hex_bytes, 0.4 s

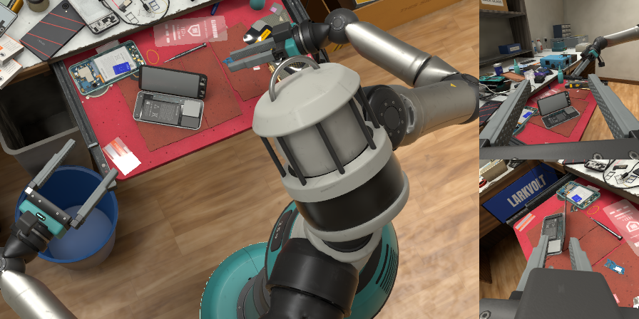R 88 1306 681, -87 48 -11, 13 43 89, 28. L -171 1178 411, 56 -2 83, 83 0 -56, 80. Camera 1439, 7 94 34, 100 -7 0

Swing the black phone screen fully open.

done
